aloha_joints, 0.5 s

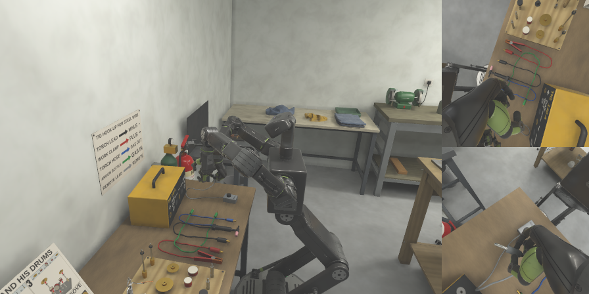R joints 116 23 -103 109 -67 94 72, 400 -101 135, 56 -9 -83, -81 -26 -52, 2, tips 18 34 106, 19 57 108, 7 45 62, -10 43 56, -22 42 50. L joints 147 35 -118 102 -53 85 17, 446 142 286, 59 -38 -71, 51 -50 70, 15, tips 17 -26 106, 17 -68 108, 6 -43 74, -10 -40 66, -21 -39 60. Torso joints 362. Base. Camera 171 1381 947, 12 -92 -38, -99 -13 1
[2.558, 0.606, -2.065, 1.786, -0.930, 1.486, 0.299, 0.15, 0.017, -0.026, 0.106, 0.017, -0.068, 0.108, 0.006, -0.043, 0.074, -0.010, -0.040, 0.066, -0.021, -0.039, 0.060, 2.030, 0.405, -1.798, 1.903, -1.172, 1.644, 1.252, 0.02, 0.018, 0.034, 0.106, 0.019, 0.057, 0.108, 0.007, 0.045, 0.062, -0.010, 0.043, 0.056, -0.022, 0.042, 0.050, 0.362, 0.000, 0.000, 0.000]

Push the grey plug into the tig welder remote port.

[2.554, 0.478, -2.179, 1.805, -0.936, 1.448, 1.009, 0.16, 0.017, -0.026, 0.106, 0.017, -0.069, 0.108, 0.006, -0.044, 0.075, -0.010, -0.040, 0.066, -0.021, -0.039, 0.060, 1.982, 0.230, -1.884, 1.687, -1.231, 1.776, 0.519, 0.00, 0.019, 0.042, 0.102, 0.021, 0.046, 0.101, 0.007, 0.045, 0.062, -0.010, 0.043, 0.056, -0.021, 0.042, 0.050, 0.362, 0.000, 0.000, 0.000]
